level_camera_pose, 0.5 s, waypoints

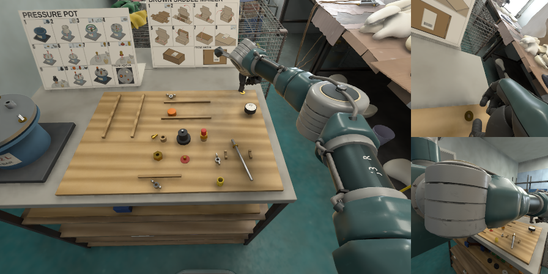R 164 500 653, 0 100 0, 56 0 83, 13, tips 17 27 107, 17 66 108, 7 44 74, -10 40 66, -22 39 60. Base. Head 0 52. Camera 540, 0 79 62, 100 0 0
R541625413500600500556500583013t500500500i500500500m500500500r500500500l500500500 B500500500 E500500

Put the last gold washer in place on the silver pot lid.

R540633413500600500563500578013
